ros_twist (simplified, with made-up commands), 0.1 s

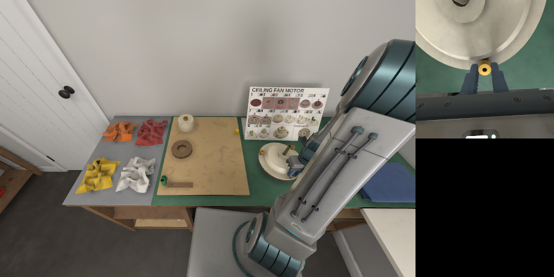R 356 -191 86, 0 0 -100, 12 -99 0, 21. Base. Camera 0 158 717, 64 7 -77, 10 -99 0

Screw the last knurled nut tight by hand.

twist: {linear: {x: 0.000, y: 0.000, z: 0.000}, angular: {x: 0.00, y: 0.00, z: -0.42}}
gripper: {position: 0.000}
cmd_vel: {linear: {x: 0.000, y: 0.000}, angular: {z: 0.00}}
